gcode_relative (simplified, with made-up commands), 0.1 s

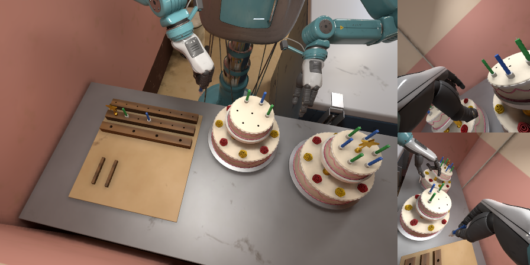R 539 -85 322, 1 1 -100, 67 74 1, 0, tips 15 38 125, 16 57 126, 7 44 65. L 494 209 234, 47 -2 -88, -88 -14 -46, 38, tips 15 -11 124, 15 -83 126, 6 -44 74. Base. Camera 948 3 842, -44 -10 -89, -22 98 0

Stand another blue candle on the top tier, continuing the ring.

T1 G91 G1 X-0.6 Y21.8 Z7.4 A0.1 B-0.2 C1.9 S0.0
T2 G91 G1 X0.0 Y0.0 Z0.0 A0.0 B0.0 C0.0 S38.0
